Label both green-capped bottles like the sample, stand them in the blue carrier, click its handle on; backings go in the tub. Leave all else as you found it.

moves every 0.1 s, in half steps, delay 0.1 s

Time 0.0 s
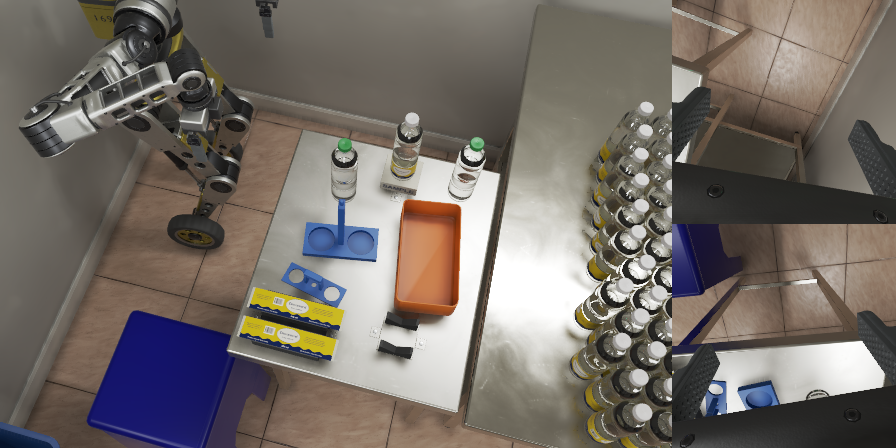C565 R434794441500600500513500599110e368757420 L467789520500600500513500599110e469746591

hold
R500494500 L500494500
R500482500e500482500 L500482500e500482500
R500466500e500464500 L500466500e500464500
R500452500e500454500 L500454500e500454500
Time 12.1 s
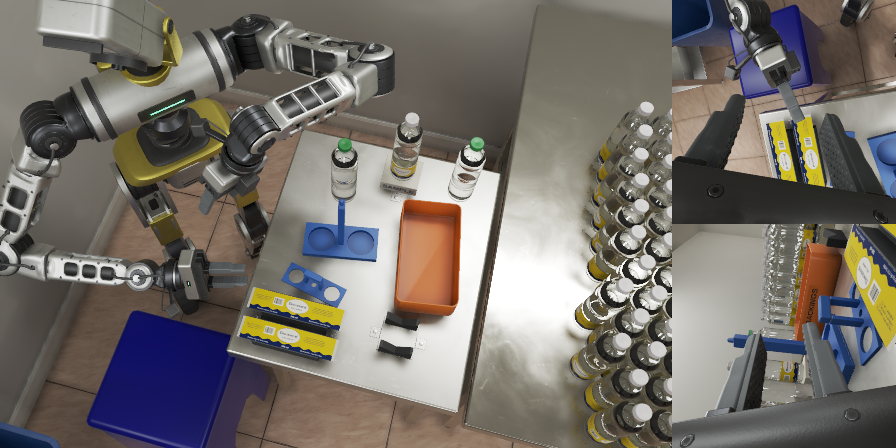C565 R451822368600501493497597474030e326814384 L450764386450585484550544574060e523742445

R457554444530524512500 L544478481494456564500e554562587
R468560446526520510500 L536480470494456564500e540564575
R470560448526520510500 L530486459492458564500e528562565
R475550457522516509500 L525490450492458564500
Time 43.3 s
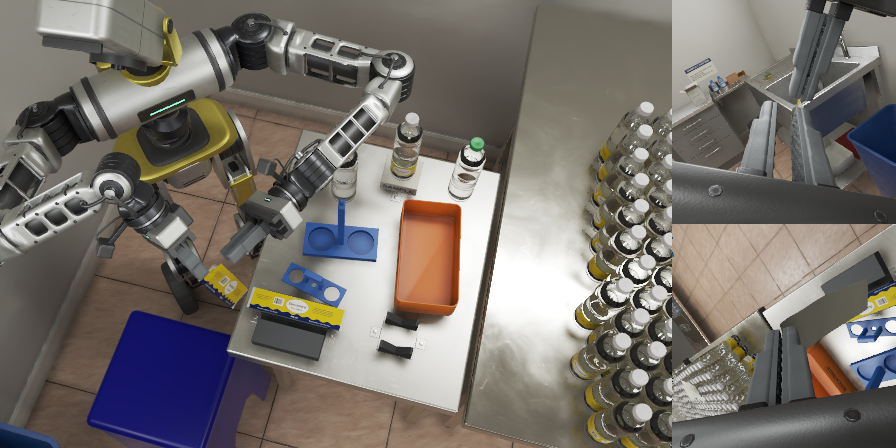C565 R447753346547579460440562552001e357740354 L457750352435500424440561552013e531762455

hold
hold
hold
hold
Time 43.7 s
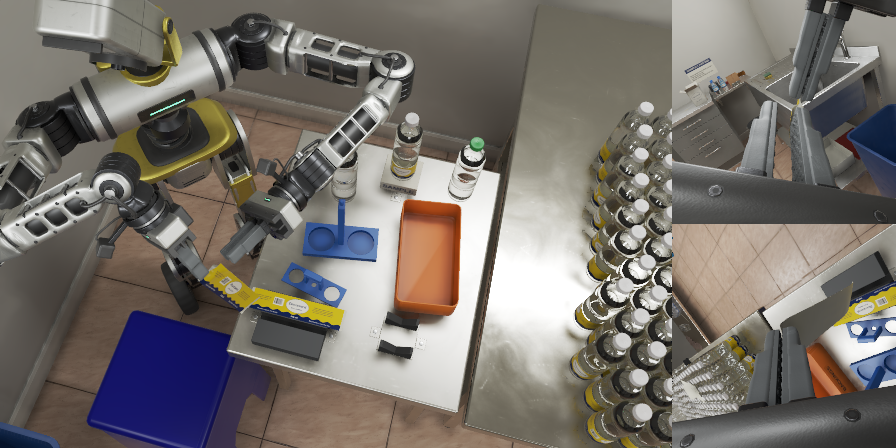C565 R447753346547579460440562552001e357740354 L457750352435500424440561552013e531762455

hold
hold
hold
hold
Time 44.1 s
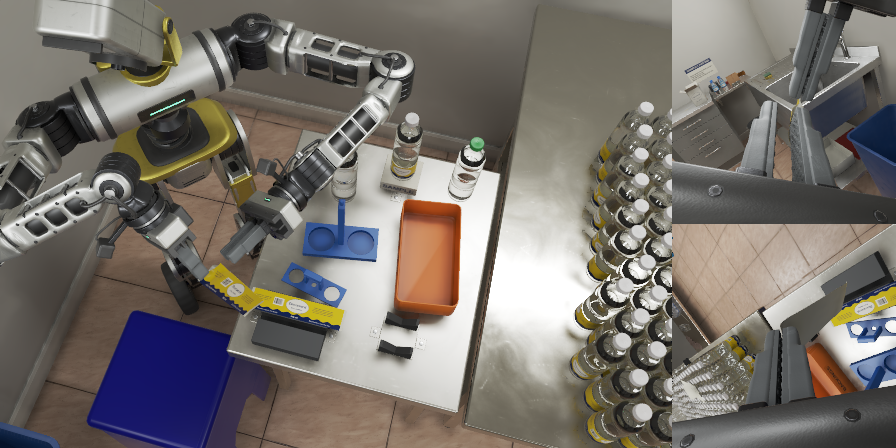C565 R447753346547579460440562552001e357740354 L457750352435500424440561552013e531762455

hold
hold
hold
hold
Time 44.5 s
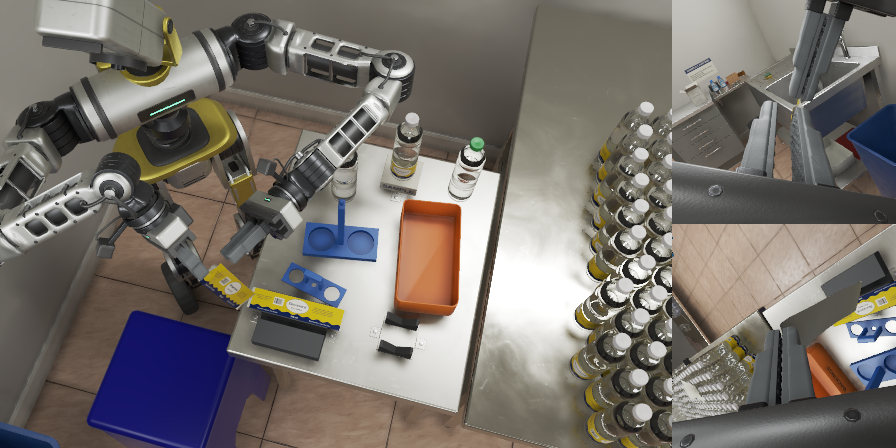C565 R447753346547579460440562552001e357740354 L457750352435500424440561552013e531762455

hold
hold
hold
hold
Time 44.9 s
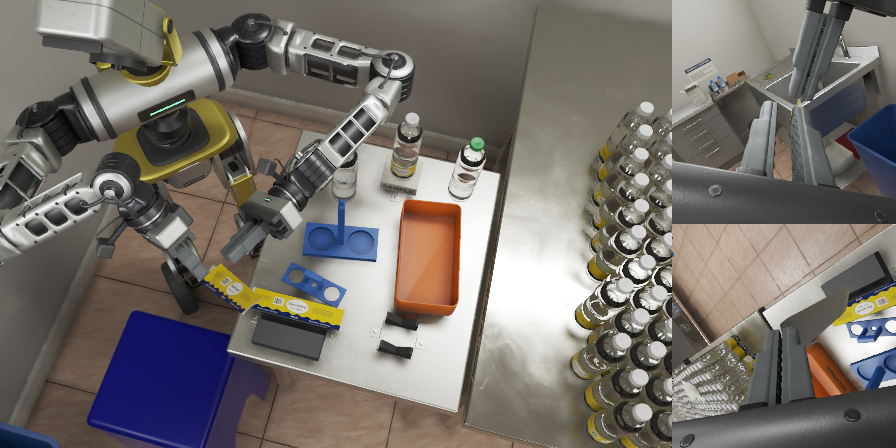C565 R447753346547579460440562552001e357740354 L457750352435500424440561552013e531762455

hold
hold
hold
hold
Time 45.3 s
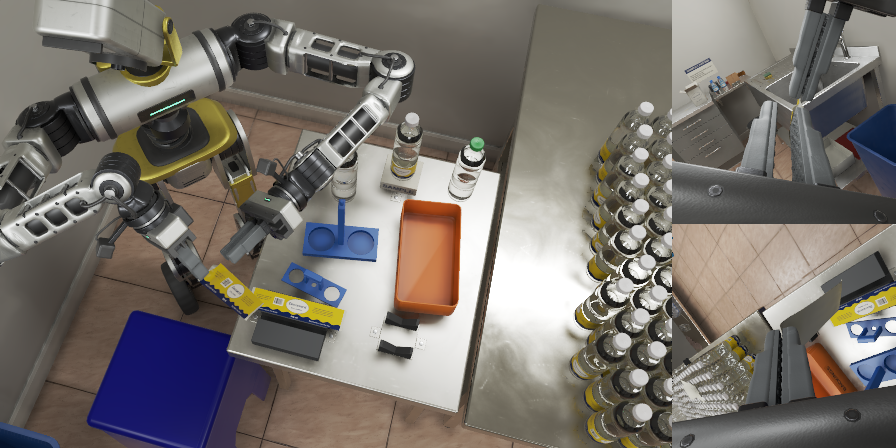C565 R447753346547579460440562552001e357740354 L457750352435500424440561552013e531762455

hold
L494498499
L490496500
L485496496
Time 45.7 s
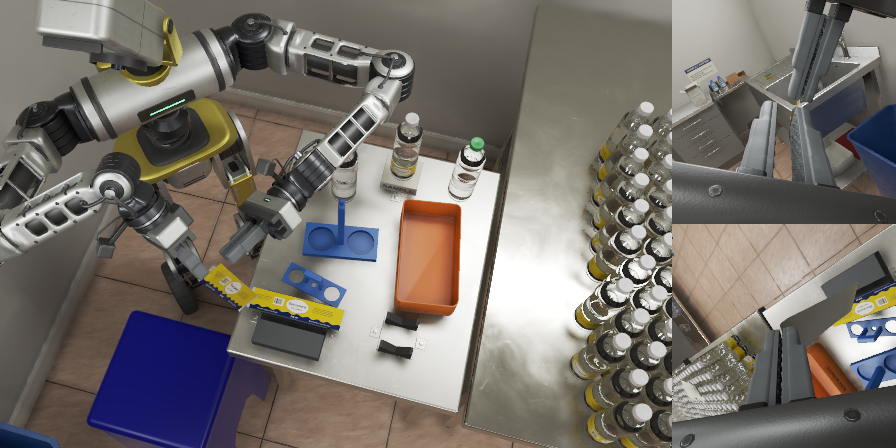C565 R447753346547579460440562552001e357740354 L456750352435500424439561552013e531761454

L485500494
L489502492
L492506489
L496506488
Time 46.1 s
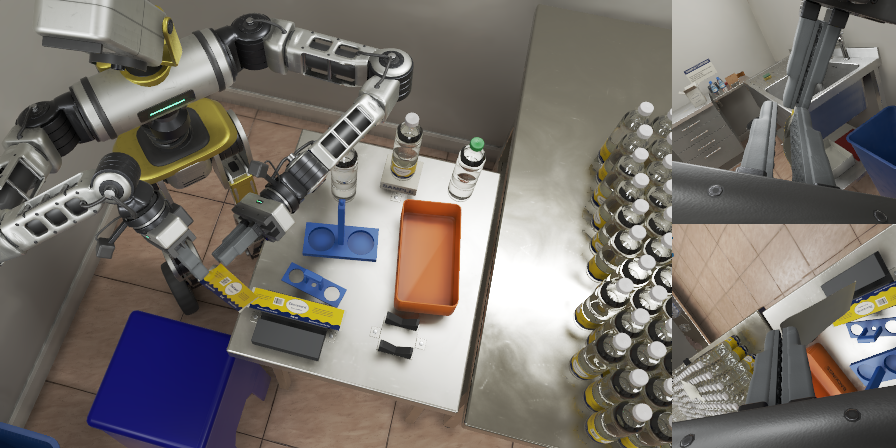C565 R447753346547579460440562552001e357740354 L453750351435500424440561552013e529758452

L499506492
hold
hold
L500500500500500500487
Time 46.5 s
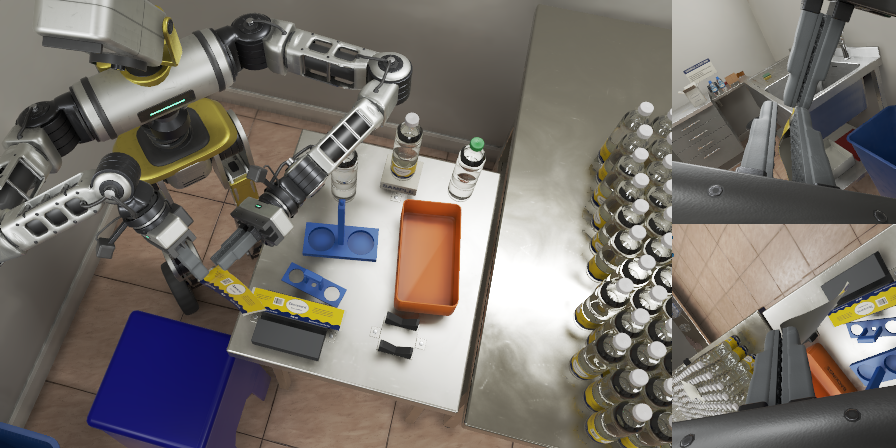C565 R447753346547579460440562552001e357740354 L453751350435500424440561552013e529758451

hold
hold
hold
hold
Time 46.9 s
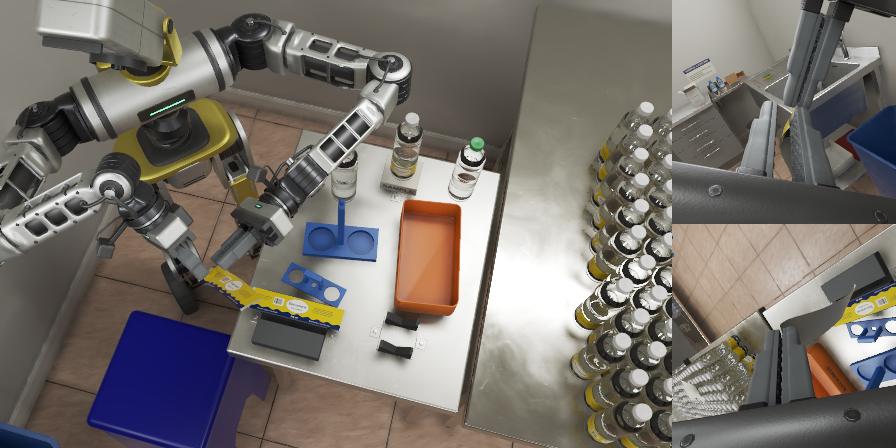C565 R447753346547579460440562552001e357740354 L453751350435500424440561552013e529758451

hold
hold
hold
hold
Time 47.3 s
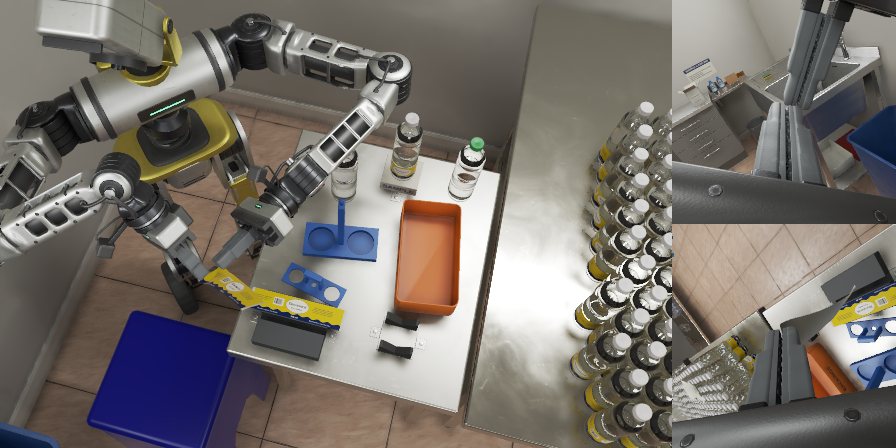C565 R447753346547579460440562552001e357740354 L453751350435500424440561552001e529758451

hold
hold
hold
hold
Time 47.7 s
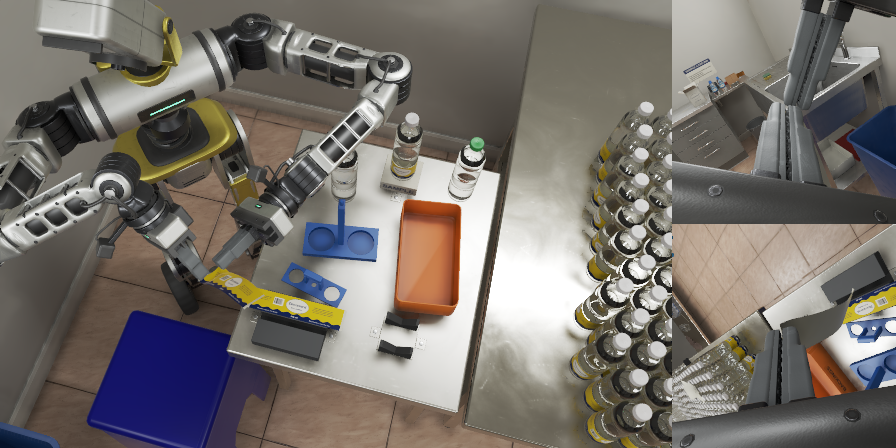C565 R447753346547579460440562552001e357740354 L453751350435500424440561552001e529758451

L500500498
L503500495
L507500495
L509498493
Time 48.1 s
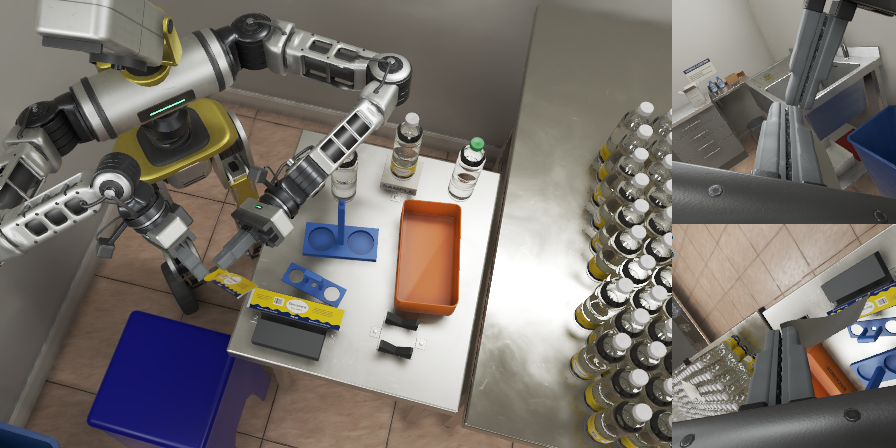C565 R447753346547579460441562552001e357740354 L453751349435500424440561552001e529759450

L509498493
L511500492
L513500492
L515498490
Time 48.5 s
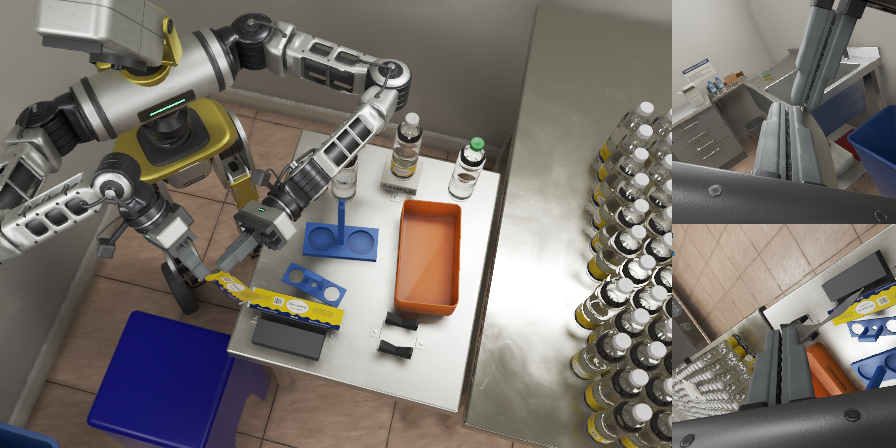C565 R447753346547579460441562551001e357740354 L455751348435500424440560552001e529762450

L513500492
L513500492
L511500494
L507498495
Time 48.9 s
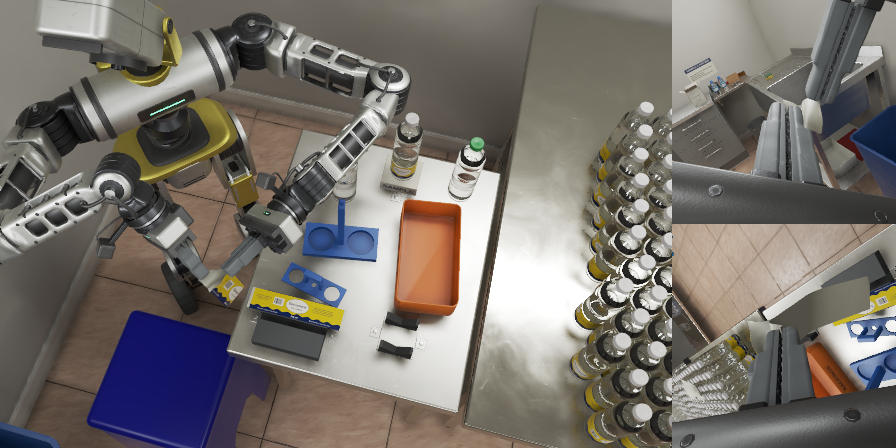C565 R447753346547579460440562552001e357740354 L457751346435500424440561552001e528765449

hold
hold
hold
hold
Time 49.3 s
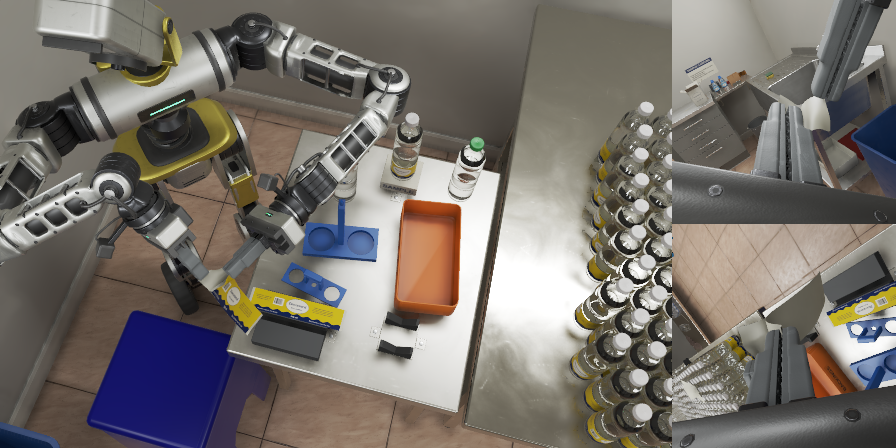C565 R447753346547579460440562552001e357740354 L458751345435500424440561552001e528765449

hold
hold
R498502500498500498500 L502498500505500505500
R498506502495500495500 L504492497510500513500
